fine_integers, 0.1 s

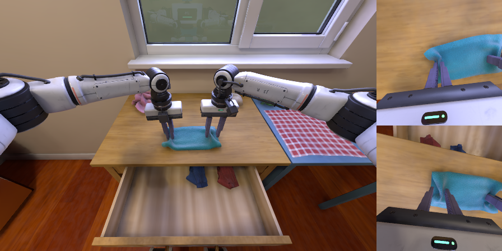R 533 -107 850, -1 4 -100, -4 100 4, 37. L 526 79 845, 1 -6 -100, 4 -100 6, 9. Base. Head 0 45. Camera 151 0 1284, 71 0 -71, 0 -100 0
53327,-10683,84997,703,-31344,-588,3728,52646,7895,84529,30841,672,79,871,0,0,0,-8,7854

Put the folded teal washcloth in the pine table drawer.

53291,-11209,85917,697,-31342,-388,5263,52608,7891,84454,30847,662,50,544,-10,-1,0,-8,7858
